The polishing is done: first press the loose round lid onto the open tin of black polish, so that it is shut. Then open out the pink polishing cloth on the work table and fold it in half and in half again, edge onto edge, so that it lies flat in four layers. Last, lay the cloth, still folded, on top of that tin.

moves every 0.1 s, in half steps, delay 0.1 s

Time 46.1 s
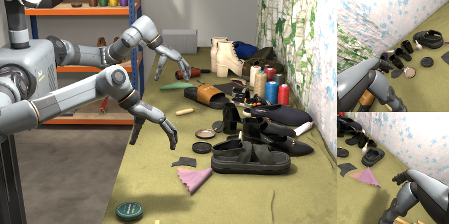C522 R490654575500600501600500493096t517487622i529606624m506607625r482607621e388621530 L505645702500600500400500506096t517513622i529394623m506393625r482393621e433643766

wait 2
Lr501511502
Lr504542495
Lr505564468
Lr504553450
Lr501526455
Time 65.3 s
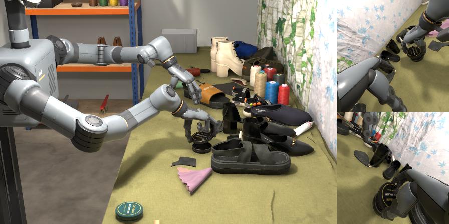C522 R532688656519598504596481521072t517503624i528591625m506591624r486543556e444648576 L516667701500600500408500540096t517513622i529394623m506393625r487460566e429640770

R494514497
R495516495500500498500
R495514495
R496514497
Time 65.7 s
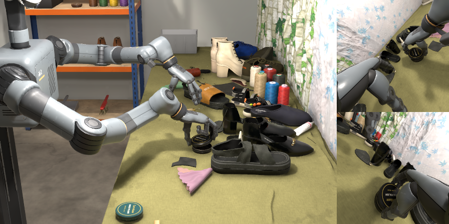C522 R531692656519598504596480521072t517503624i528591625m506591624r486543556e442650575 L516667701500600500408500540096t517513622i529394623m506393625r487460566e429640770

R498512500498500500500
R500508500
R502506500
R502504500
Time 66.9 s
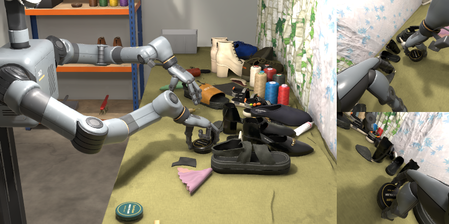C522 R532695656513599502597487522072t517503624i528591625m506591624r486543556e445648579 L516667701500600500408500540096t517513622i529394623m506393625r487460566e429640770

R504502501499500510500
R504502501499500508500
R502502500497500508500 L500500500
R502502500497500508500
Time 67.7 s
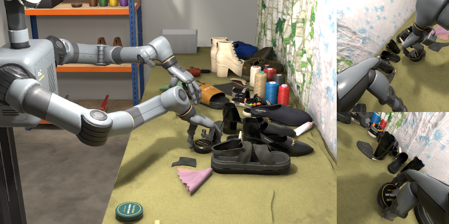C522 R533695656501600500598499522072t517503624i528591625m506591624r486543556e447646583 L516667701500600500408500540096t517513622i529394623m506393625r487460566e428640770

R502506500
R504506501500500502500
R504508501
hold
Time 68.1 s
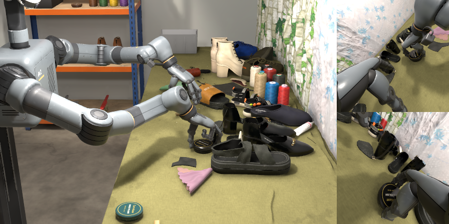C522 R533695656500600499598500522072t517502624i528591625m506590624r486543556e448645584 L516667701500600500408500540096t517513622i529394623m506393625r487460566e428640770

hold
R502510500500500502500
hold
hold
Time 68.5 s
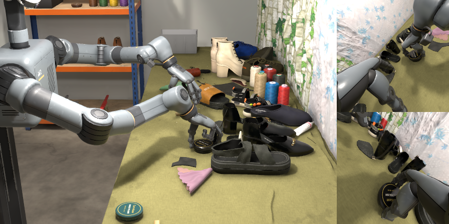C522 R534695656500600499598500522072t517502624i528591625m506590624r486543556e448645584 L515667701500600500408500540096t517513622i529394623m506393625r487460566e428640770

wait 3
R502506500
R500506500
R500508500t500520500i500492501m500492500
hold
R498510498
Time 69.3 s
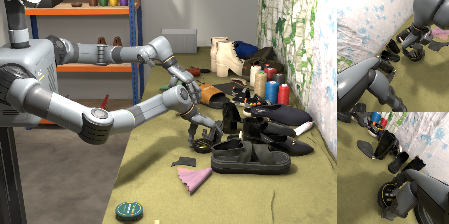C522 R534695656500600499598500522072t516502624i528591625m506591624r486543556e448645584 L516667701500600500408500540096t517513622i529394623m506393625r487460566e428640770

hold
R500508500
R502506498
hold
R502504498
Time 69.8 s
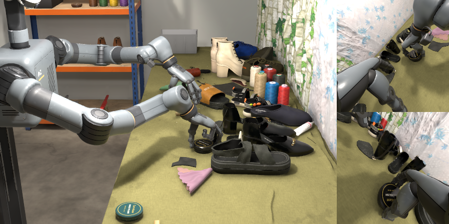C522 R534695656500600499598500522072t516503624i528591625m506591624r486543556e448645584 L516667701500600500408500540096t517513622i529394623m506393625r487460566e428640770

R501502496
R501504494
R499502494t502519499i500491500
R499500496
R498504498
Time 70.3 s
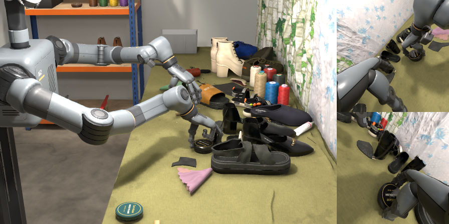C522 R533695656499600499598501522072t516503624i528592625m506591625r486543556e448645584 L516667701500600500408500540096t517513622i529394623m506393625r487460566e428640770

R498506500
R498506500
R498508502
hold
hold
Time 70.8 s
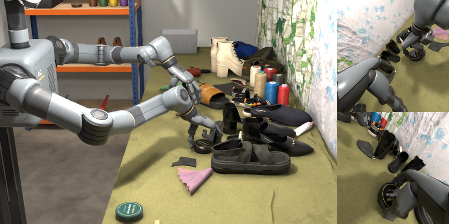C522 R533695656500600499598500522072t516503623i528592625m506591625r486543556e448645584 L516667701500600500408500540096t517513622i529394623m506393625r487460566e429640770

R500510500
hold
R498512500
hold
R498510500t503518500m499490499
hold
R500510500
hold
R498510502
R495508503
R495506505
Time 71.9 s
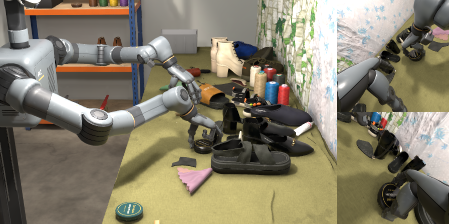C522 R533695656500600499598500522072t517503623i528591625m506591624r486543556e448646584 L516667701500600500408500540096t517513622i529394623m506393625r487460566e428640770

R495506505
R497504508500500500500
R499504508
hold
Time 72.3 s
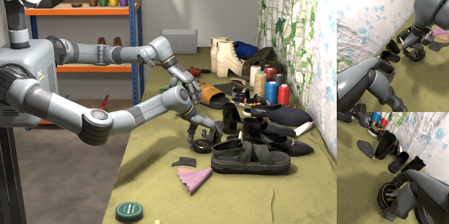C522 R533695657500600499598500522072t517503623i528591625m506591624r486543556e448646584 L516667701500600500408500540096t517513622i529394623m506393625r487460566e428640770

R501502504
R504502503
R504502501
R504498499
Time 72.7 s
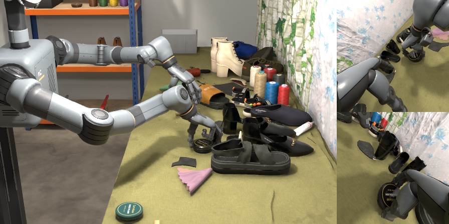C522 R534695657500600499598500522072t518503623i528591625m506591624r486543556e448645585 L516667701500600500408500540096t517513622i529394623m506393625r487460566e428640770

R505500497
R503504496
R500506498t500519500i500491501m499491500
R498508498
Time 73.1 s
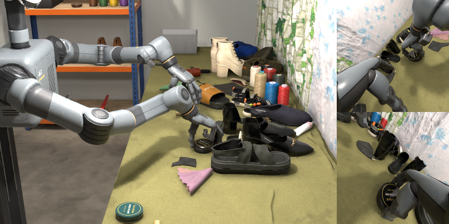C522 R534695657500600499598500522072t518503623i528591625m506591624r486543556e448645585 L516667701500600500408500540096t517513622i529394623m506393625r487460566e428640770

hold
R500508498
R501508496
R501506494
R501506494
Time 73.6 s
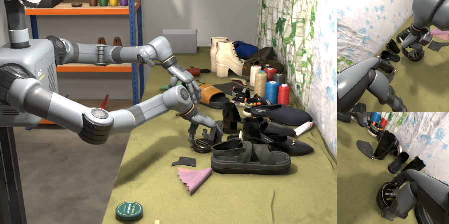C522 R534695656500600499598500522072t518503623i528592625m506591625r486543556e448646585 L516667701500600500408500540096t517513622i529394623m506393625r487460566e428640770

R499504492
R499502492
R501504494
R499502496
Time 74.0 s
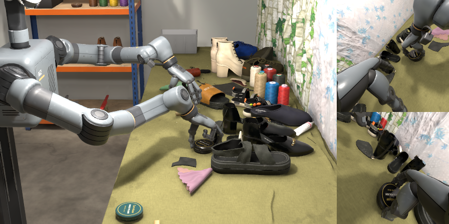C522 R534695656500600499598500522072t518503623i528592625m506591625r486543556e448646584 L516667701500600500408500540096t517513622i529394623m506393625r487460566e429640770

hold
R498504500
R498506500
R500506502
R500508502
